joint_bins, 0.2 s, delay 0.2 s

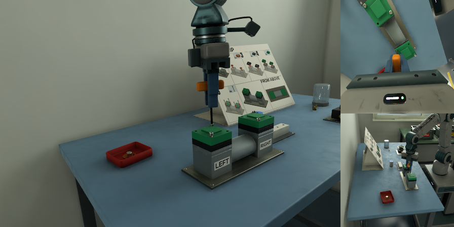R joints -30 9 0 107 0 64 147, 428 212 157, 0 -1 -100, -89 46 0, 15. Torso joints 430. Base. Camera 44 563 275, 82 -51 -26, -55 -83 -6

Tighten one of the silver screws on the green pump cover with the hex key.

130 126 130 126 127 132 103 0 128 128 128 128
